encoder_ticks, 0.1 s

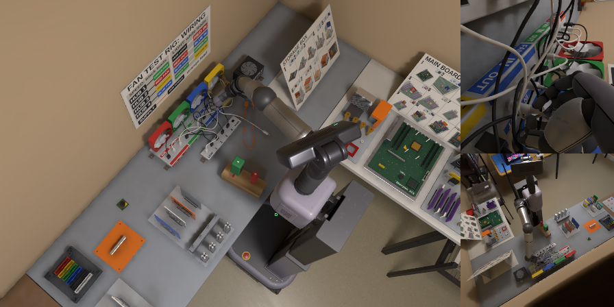R joints 100 7 -24 67 -82 60 -2, 607 -236 860, 57 -3 -82, 6 100 0, 5, tips 15 27 90, 15 52 92, 6 37 62, -8 34 55. Torso joints 829. Base. Camera 73 456 2443, 19 -31 -93, -79 -61 5
3182,2125,1770,2813,1116,2734,2020,5,15,27,90,15,52,92,6,37,62,-8,34,55,829,0,0,2048

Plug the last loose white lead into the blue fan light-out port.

3181,2125,1770,2809,1115,2734,2023,1,15,29,90,16,48,92,5,37,63,-8,33,56,829,0,0,2048
